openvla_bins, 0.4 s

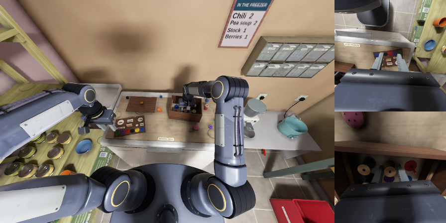R 136 -4 858, 0 60 80, -100 2 -1, 38. L -278 79 534, 1 60 80, -100 -3 3, 38. Base. Head 2 53. Camera 737, 0 -60 -80

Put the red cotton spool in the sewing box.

129 115 112 128 128 128 88 128 128 128 128 128 128 88 128 128 128 128 128
